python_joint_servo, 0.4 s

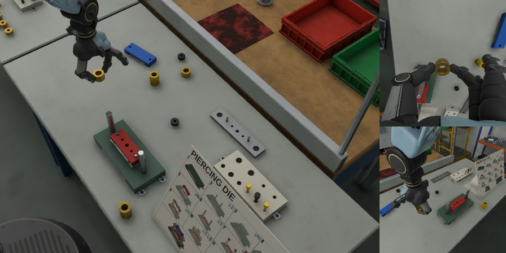R joints -16 27 12 121 -11 30 14, 560 244 1029, 4 2 -100, 93 37 4, 31, tips 0 -29 175, 30 99 175, 0 25 178, -30 95 176. Torso joints 607. Base. Camera 389 -820 2118, 26 54 -80, 90 -43 0
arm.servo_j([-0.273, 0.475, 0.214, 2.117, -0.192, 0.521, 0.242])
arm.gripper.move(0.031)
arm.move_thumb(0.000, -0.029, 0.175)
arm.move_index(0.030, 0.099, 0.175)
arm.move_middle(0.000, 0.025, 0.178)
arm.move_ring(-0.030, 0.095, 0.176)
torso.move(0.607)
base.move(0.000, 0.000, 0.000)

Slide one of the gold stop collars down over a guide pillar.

arm.servo_j([-0.084, 0.394, 0.226, 2.228, -0.167, 0.497, 0.054])
arm.gripper.move(0.016)
arm.move_thumb(0.000, -0.010, 0.169)
arm.move_middle(0.000, -0.004, 0.166)
arm.move_ring(-0.030, 0.095, 0.177)
